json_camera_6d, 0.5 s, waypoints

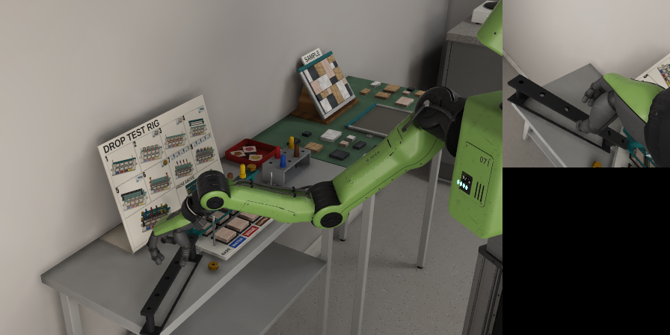R -188 215 1478, 0 88 47, -97 -12 23, 40, tips 15 19 124, 23 74 125, 6 74 125, -10 40 66. Base. Camera 972, 0 -88 -47
{"arm": {"position": [-0.188, 0.215, 1.478], "rotation": [-0.262, 0.456, -0.851, -0.965, -0.121, 0.232], "gripper": 0.040, "thumb": [0.015, 0.019, 0.124], "index": [0.023, 0.074, 0.125], "middle": [0.006, 0.074, 0.125], "ring": [-0.010, 0.040, 0.066]}, "base": [0.000, 0.000, 0.000]}

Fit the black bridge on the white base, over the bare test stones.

{"arm": {"position": [-0.189, 0.240, 1.493], "rotation": [-0.245, 0.458, -0.854, -0.969, -0.112, 0.219], "gripper": 0.041, "thumb": [0.015, 0.019, 0.124], "index": [0.023, 0.075, 0.125], "middle": [0.006, 0.074, 0.125], "ring": [-0.010, 0.040, 0.066]}, "base": [0.000, 0.000, 0.000]}
